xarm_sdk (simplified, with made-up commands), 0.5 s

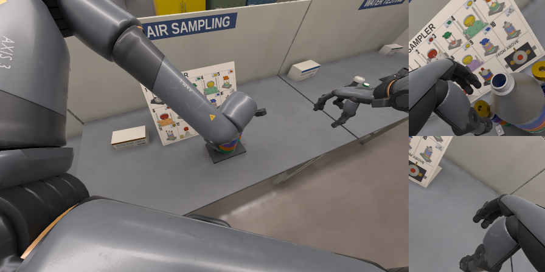R 541 -342 238, 1 0 -100, 93 37 1, 65, tips 17 6 123, 27 88 125, 6 88 125, -13 41 67. L 454 35 171, 0 0 -100, -82 -58 -1, 55, tips 17 -11 124, 27 -83 125, 6 -83 125, -13 -40 66. Base. Camera 121 15 586, 57 12 -81, 20 -98 0
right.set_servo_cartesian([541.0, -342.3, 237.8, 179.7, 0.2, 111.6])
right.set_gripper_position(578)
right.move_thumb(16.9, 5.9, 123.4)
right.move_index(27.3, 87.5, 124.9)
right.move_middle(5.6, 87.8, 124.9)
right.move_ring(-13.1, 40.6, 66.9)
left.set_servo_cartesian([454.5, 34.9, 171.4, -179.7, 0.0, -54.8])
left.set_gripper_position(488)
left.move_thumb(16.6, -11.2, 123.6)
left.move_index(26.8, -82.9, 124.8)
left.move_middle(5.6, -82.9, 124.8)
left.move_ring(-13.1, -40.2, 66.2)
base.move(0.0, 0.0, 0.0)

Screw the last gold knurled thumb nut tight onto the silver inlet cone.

right.set_servo_cartesian([541.2, -342.9, 237.5, 179.7, 0.1, 111.6])
right.set_gripper_position(580)
right.move_thumb(16.8, 6.2, 123.4)
right.move_index(27.7, 87.6, 124.9)
right.move_middle(5.6, 87.9, 124.9)
right.move_ring(-13.3, 40.6, 66.2)
left.set_servo_cartesian([450.9, 32.1, 171.8, -179.6, -0.1, -37.5])
left.set_gripper_position(7)
left.move_thumb(19.7, -52.9, 112.5)
left.move_index(25.4, -59.8, 120.8)
left.move_middle(5.6, -60.2, 118.6)
left.move_ring(-13.1, -40.2, 63.2)
